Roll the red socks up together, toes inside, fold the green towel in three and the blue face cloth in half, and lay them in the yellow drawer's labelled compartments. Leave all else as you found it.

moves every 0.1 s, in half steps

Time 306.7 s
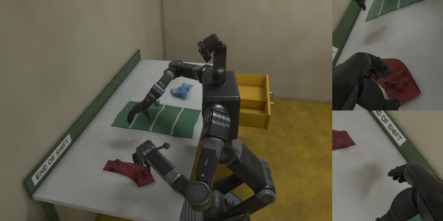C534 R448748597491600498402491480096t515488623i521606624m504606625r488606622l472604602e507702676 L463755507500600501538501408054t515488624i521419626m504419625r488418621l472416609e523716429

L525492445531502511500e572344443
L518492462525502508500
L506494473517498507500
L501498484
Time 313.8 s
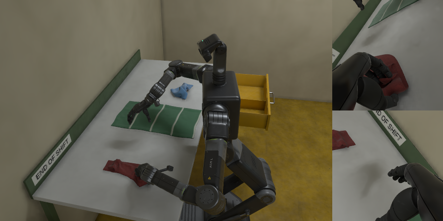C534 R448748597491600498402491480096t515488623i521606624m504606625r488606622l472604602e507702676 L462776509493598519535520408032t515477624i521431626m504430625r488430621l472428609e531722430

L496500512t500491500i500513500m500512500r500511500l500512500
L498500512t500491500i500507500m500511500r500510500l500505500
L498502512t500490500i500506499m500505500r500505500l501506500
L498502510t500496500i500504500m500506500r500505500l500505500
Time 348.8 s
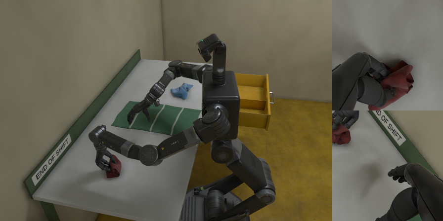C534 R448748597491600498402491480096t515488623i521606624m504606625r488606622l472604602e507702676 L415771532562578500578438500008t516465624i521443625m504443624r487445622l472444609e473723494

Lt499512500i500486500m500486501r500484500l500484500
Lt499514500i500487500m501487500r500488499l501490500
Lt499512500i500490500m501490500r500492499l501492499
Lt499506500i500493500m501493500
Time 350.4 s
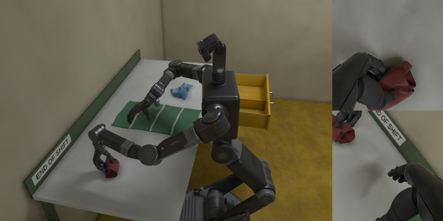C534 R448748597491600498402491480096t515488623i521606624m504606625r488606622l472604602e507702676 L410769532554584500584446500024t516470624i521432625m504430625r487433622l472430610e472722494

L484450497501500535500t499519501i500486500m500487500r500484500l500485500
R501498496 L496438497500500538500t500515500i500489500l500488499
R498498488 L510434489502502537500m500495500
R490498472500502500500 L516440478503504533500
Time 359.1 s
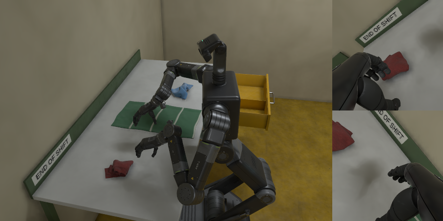C534 R457749592492600498402491484096t515488623i521606624m504606625r488606622l472604602e504701674 L462754531479598503597521489054t515488624i521419625m504418625r487418621l472416609e515749460

hold
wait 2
B507501501
B521502502
B535503502
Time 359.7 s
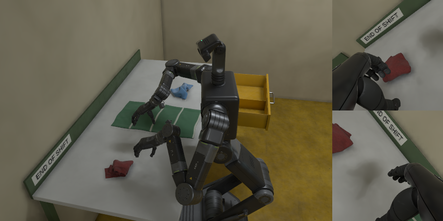C534 R453748591491600498402490483096t515488623i521606624m504606625r488606622l472604602e500701674 L458753531478598503597522489054t515488624i521419625m504418625r487418621l472416609e511749460

B541504503
B538504503
B528503502
L514494498500500500500
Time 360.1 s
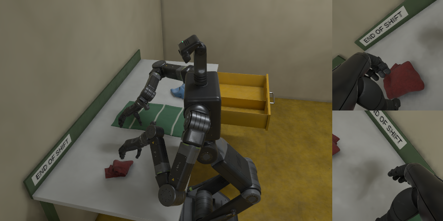C534 R435749590492600498402492483096t515488623i521606624m504606625r488606622l472604602e483701673 L440754530480598503597521490054t515488624i521419625m504418625r487418621l472416609e496749460

hold
hold
L502496502
hold
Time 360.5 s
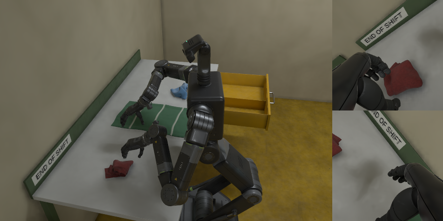C534 R438748591491600498402491483096t515488623i521606624m504606625r488606622l472604602e483701673 L444753530479598503597521490054t515488624i521419625m504418625r487418621l472416609e496749460

L490502500
hold
hold
hold
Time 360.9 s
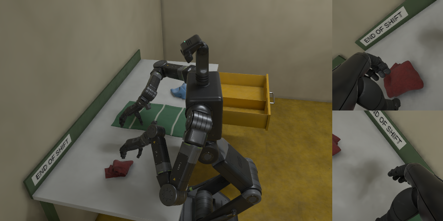C534 R437749591492600498402491483096t515488623i521606624m504606625r488606622l472604602e483701673 L442754530479598503597521490054t515488624i521419625m504418625r487418621l472416609e496749460

hold
hold
hold
hold
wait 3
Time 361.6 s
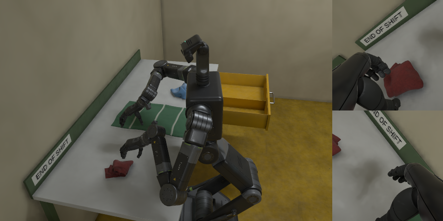C534 R437749591492600498402491483096t515488623i521606624m504606625r488606622l472604602e483701673 L442754530479598502597521490054t515488624i521419625m504418625r487418621l472416609e496749460

hold
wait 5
L492510501
L480526501
L466550499500498500500
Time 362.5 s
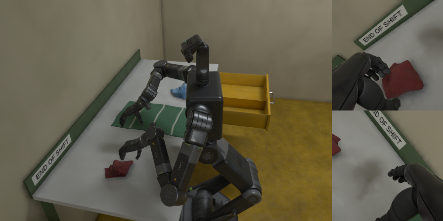C534 R437749591492600498402491483096t515488623i521606624m504606625r488606622l472604602e483701673 L440757530479598502597521490054t515488624i521419625m504418625r487418621l472416609e497750459

L458566499500496500500
L460574500
L467570501500498502500
L482554499
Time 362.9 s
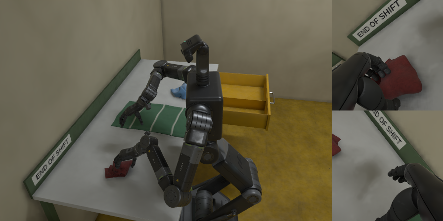C534 R437749591492600498402491483096t515488623i521606624m504606625r488606622l472604602e483701673 L432772530479598501598521492054t515488624i521419625m504418625r487418621l472416609e500751459

L494536501e509502497
L500514500
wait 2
L500502500
hold
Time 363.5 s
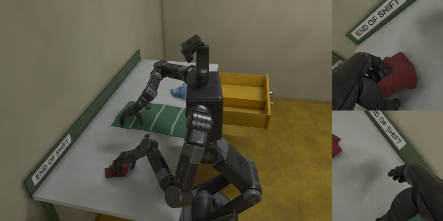C534 R437749591492600498402491483096t515488623i521606624m504606625r488606622l472604602e483701673 L431775530478598502597522492054t515488624i521419625m504419625r487418621l472416609e502751459

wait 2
L502502500
L500504500t500497500i500503500m500503500r500503500l500503500
L496504501t500491500i500508500m500508500r500508500l500509500
L492502501t500488500i500512500m500512500r500512500l500512500
L490502500t500489500i500512500m500512500r500512500l500512500
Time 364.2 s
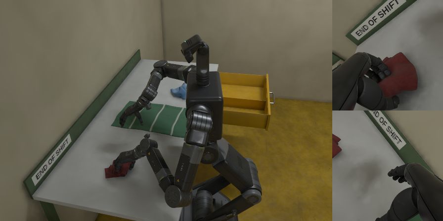C534 R437749591492600498402491483096t515488623i521606624m504606625r488606622l472604602e483701673 L430775530478598502597522492041t515481625i521424626m504425625r487425622l472424609e501751459

L490502500t500490500i500512500m500512500r500512500l500512500
L492504501t500490500i500513500m500512500r500512500l500512500
L492504501t500489500i500510500m500511500r500505500l500505500
L492504501t500495499i500508499m500506499r500505500l501504500
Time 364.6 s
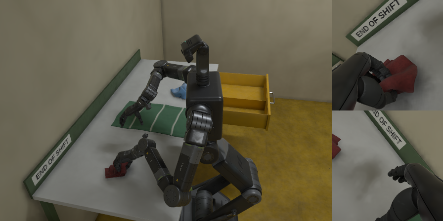C534 R437749591492600498402491483096t515488623i521606624m504606625r488606622l472604602e483701673 L428775531478597502597522492020t515471625i521436626m504436626r487439622l472438609e500751460

L492506501t500494499i500509499m500500499r500505500l501505500
Lt500498499i500508499
L500504500t500499500i500506499r500506500l500505500
Lt500491498i500506498m500503500r500503500
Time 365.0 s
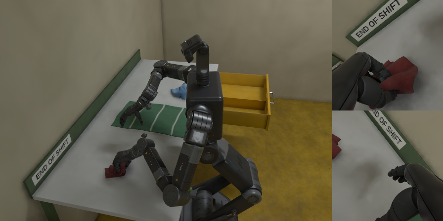C534 R437749591491600498402491483096t515488623i521606624m504606625r488606622l472604602e483701673 L427774531478598502597522492016t515470625i521440627m504437625r487443622l473443609e499751460

Lt501482495i500510496m500506499
Lt502476491i499513494m500507498
Lt502478492i499513495m500506498r501502499l500501500
hold
hold
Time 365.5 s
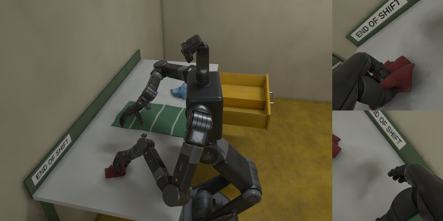C534 R437749591492600498402491483096t515488623i521606624m504606625r488606622l472604602e483701673 L427775531478598502597522492009t516465624i521441626m504440625r488445622l472445609e499751460

hold
Lm500505498
Lr500503500
hold
L496502499499500494500
L490496498500498490500
L480486499499496482500
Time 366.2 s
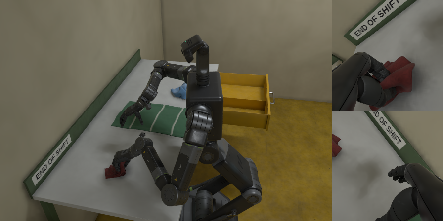C534 R437749591492600498402491483096t515488623i521606624m504606625r488606622l472604602e483701673 L426774531482598501598518493009t516465624i521442626m504441624r487446623l472445609e497751461

L468476497498496471500i499513495
L458468497497496465500l500501500
L454468497498496463500
L450472498498496463500m501505499
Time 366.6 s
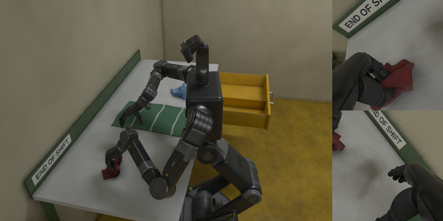C534 R437749591492600498402491483096t515488623i521606624m504606625r488606622l472604602e483701673 L418768530507600500600493496008t516465624i520442625m504442624r487446623l472446609e484748468

L446480497498496463500
L442486497498494463500i500513496
L438492494500494462500t502479492
L440498497500494464500r500502499
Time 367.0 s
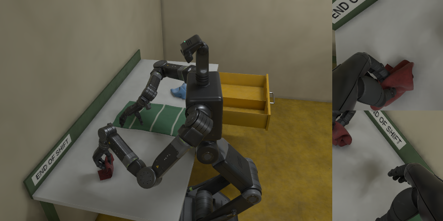C534 R437749591492600498402491483096t515488623i521606624m504606625r488606622l472604602e483701673 L406766529534594500594466500008t516466624i520443626m505442625r487446622l472446609e470740478

L440506495500494464500t501478492i500513495m500505498l500501500
L444514495499494465500r500503499
L446522495501494466500
L456522495500496472500
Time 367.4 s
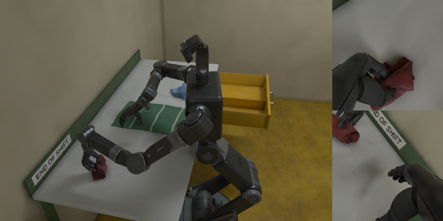C534 R437749591492600498402491483096t515488623i521606624m504606625r488606622l472604602e483701673 L395769529557582502582443502008t516466625i521444625m504443624r487447622l472447609e458729490

L470516495499496482500
L486510496499498492500
L496504497
hold
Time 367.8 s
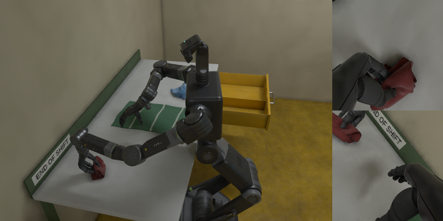C534 R437749591492600498402491483096t515488623i521606624m504606625r488606622l472604602e483701673 L393771528562578503578437503008t516466625i521444625m504443624r487447622l472447609e453723497

hold
hold
hold
hold
hold
L502498498
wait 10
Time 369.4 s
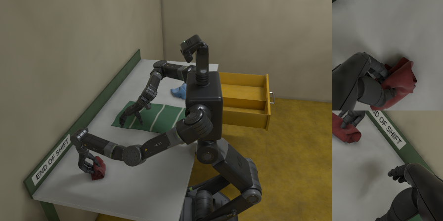C534 R437749591492600498402491483096t515488623i521606624m504606625r488606622l472604602e483701673 L393771528562578503578438503008t516466625i521444625m504443624r487447622l472447609e454723496

L514490500500498500500
L530482501500496500500
L556478503500494498500
L580478507500494498500e533542457
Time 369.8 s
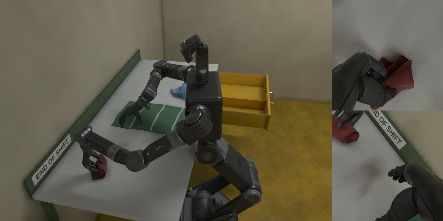C534 R437749591492600498402492483096t515488623i521606624m504606625r488606622l472604602e483701673 L400768529562578505578438506008t516466625i521444625m504443624r487447622l472447609e456728492

L598484509501496496500t502477491e535536443
L606490511501500494500e531522434
L608496511501500492500e527510431
L610498511502500490500e523498433
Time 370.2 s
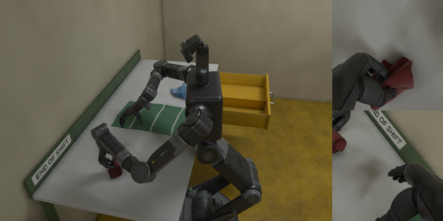C534 R437749591492600498402492483096t515488623i521606624m504606625r488606622l472604602e483701673 L422766532564577505577436507008t516466625i521444625m504443624r487447622l472447609e464734479

L606502511502500490500e518488438
L594510509500500488500e512482447
L566516506500500488500e504482464
L534520503502500490500e497482479
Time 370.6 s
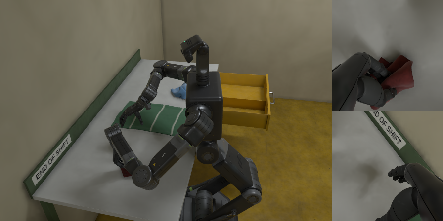C534 R437749591492600498402491483096t515488623i521606624m504606625r488606622l472604602e483701673 L439769533569572505572431506008t516466625i521444625m504443624r487447622l472447609e467731468

L498516500501500492500e489478490
L470506497e480470499
L456500495e478474509
L452496494
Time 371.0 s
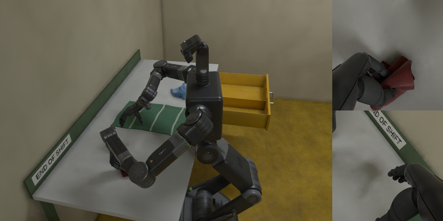C534 R437749591492600498402491483096t515488623i521606624m504606625r488606622l472604602e483701673 L433771533571570505570429506008t516466625i521444625m504443624r487447622l472447609e463726468

L452494494
L452494494
L452496494
L452500494
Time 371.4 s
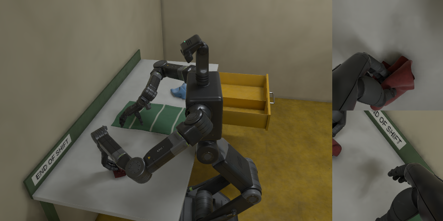C534 R437749591492600498402491483096t515488623i521606624m504606625r488606622l472604602e483701673 L422770532571570506570429506008t516466625i521444625m504443624r487447622l472447609e460723472

L454502495
L459504493
L468504495
L480502497
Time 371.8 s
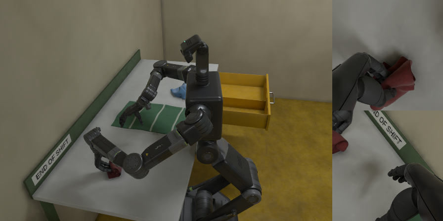C534 R437749591492600498402491483096t515488623i521606624m504606625r488606622l472604602e483701673 L414771531571570506570429506008t516466625i521444625m504443624r487447622l472447609e457721477

L492500499
L498498500
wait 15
Lt501479492i499511496m500503499r500501500l500499500
L500500500502500502500t500491496i500500499m500495500r500492501l499491501
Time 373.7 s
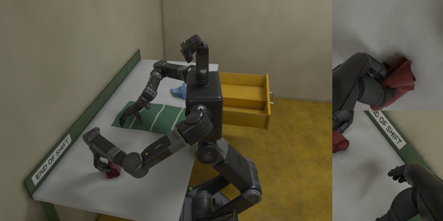C534 R437749591492600498402491483096t515488623i521606624m504606625r488606622l472604602e483701673 L413771531571571506570429506008t516466625i521444625m504443624r487447622l472446609e456721478

L498500500501500506500t499508499i500486500m500485501r500482500l498482501
L496500499499500506500t499517500i500479500m500484501r500478499l500476500
L496500499499500506500t499519501i500480500m500482501r501483499
L496502501501500508500t500516500i500484500m499486500r501490499
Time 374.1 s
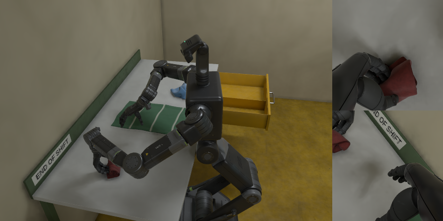C534 R437749591492600498402491483096t515488623i521606624m504606625r488606622l472604602e483701673 L412771531567574505574432506042t515482625i521426625m504425625r487425622l472422610e457721477

L496504499500500510500t500505500i500488500m499489500l501496499
L494504499500500510500t501500500i500491500
L490502498500500512500t500498500i500493500
L486502498497500516500t500496500i500496500m500496500r500502500l500502500
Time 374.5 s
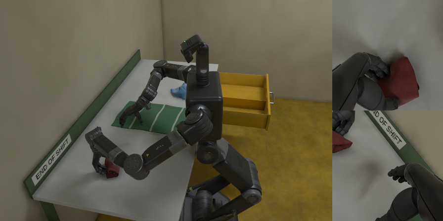C534 R437749591492600498402491483096t515488623i521606624m504606625r488606622l472604602e483701673 L410772531561579505579439506051t515485624i521419625m504419625r488422621l472420609e457722475

L482500497499500520500t500491499i500504500m500501500r500503500l500503500
L480500497499500522500t501484498i500509500m501504500
L480500497498500524500t501479495i500512499m501507499
L481500495498500526500t501485497r500502500l500502500
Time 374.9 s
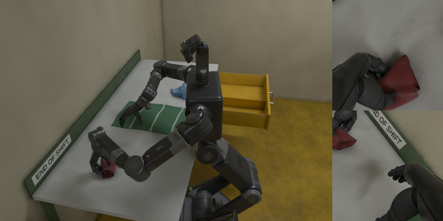C534 R437749591492600498402492483096t515488623i521606624m504606625r488606622l472604602e483701673 L405773530547588504588453507027t516468622i521428624m504423624r488425621l472423609e459722473

L479498495498500528500t500494499i500505500m500505500r500504500l500504500
L476498496497500532500t500501502i500501501r500505500l500505500
L474498498498500536500t500504502l500504500
L474500496498500536500t500503501r500504500l500504500e512502478
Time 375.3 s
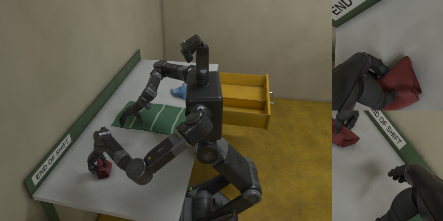C534 R437749591492600498402491483096t515488623i521606624m504606625r488606622l472604602e483701673 L398773529526597502596474507026t516470623i521430625m504427625r488430621l472428609e461723470

L472502496498500536500m500501500r500504500l500504500
L470504495497500532500t500501500
L478508497498500524500
L484506497499500516500i500499500
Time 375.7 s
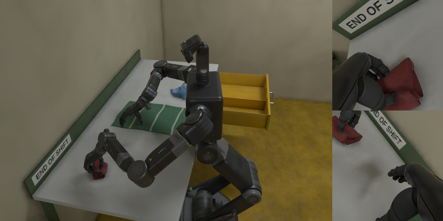C534 R437749591492600498402491483096t515488623i521606624m504606625r488606622l472604602e483701673 L392773529506600501600494508029t515473624i521430625m504428625r488433621l472431609e462724467

L492508497499500508500t500500501
L498508498499500504500m500500501
hold
Lt500499500
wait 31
L501508496
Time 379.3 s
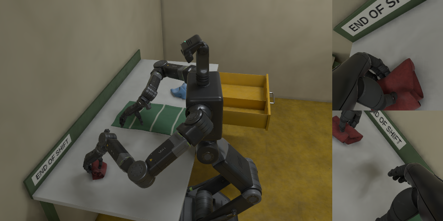C534 R437749591492600498402491483096t515488623i521606624m504606625r488606622l472604602e483701673 L391773529503600501600497507031t515474624i521429625m504427626r488433621l472431609e463724467

L499506496t500502500i500498500m500499500r500498500l500498500
L496502497t500507500i500494500m500495500r499491501l500492501
L494500497498498502500t500512500i500491500m500492500r500487500l500487500
L494498497497498504500t500511500i500492500m500492500r500487500l501490500
